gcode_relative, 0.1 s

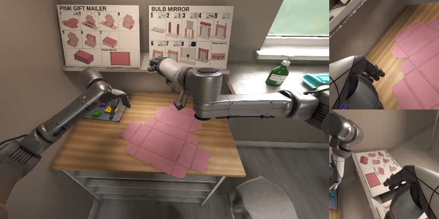R 631 35 1172, 64 20 -74, 43 70 56, 104, tips 9 -10 133, 25 112 135, 6 113 135, -11 113 131. L 645 250 965, -16 7 -98, -91 39 17, 104, tips 9 10 133, 25 -112 135, 6 -113 135, -11 -113 131. Base. Head 2 45. Camera 138 4 1491, 71 3 -71, 4 -100 0

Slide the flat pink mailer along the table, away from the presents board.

T1 G91 G1 X-13.8 Y-22.3 Z-30.7 A2.1 B9.1 C-7.9 S103.7
